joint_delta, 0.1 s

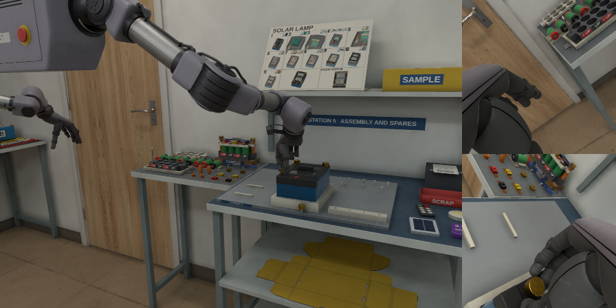R joints -7 56 87 82 -53 -47, 419 -534 129, 0 -1 -100, 83 56 -1, 27, tips 15 26 124, 22 68 125, 5 68 126, -11 40 66, -27 38 60. L joints -53 51 136 0 -46 51, 275 360 178, 0 0 -100, -100 0 0, 96, tips 15 12 123, 26 -105 124, 5 -106 125, -16 -106 122, -40 -102 103. Torso joints 569. Base. Camera -634 -919 451, 85 47 -23, 48 -88 -3

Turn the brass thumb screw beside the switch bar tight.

R659443349533246178501t500500500i500500500m500500500r500500500l500500500 L500502500500500502500t500500500 B500500500
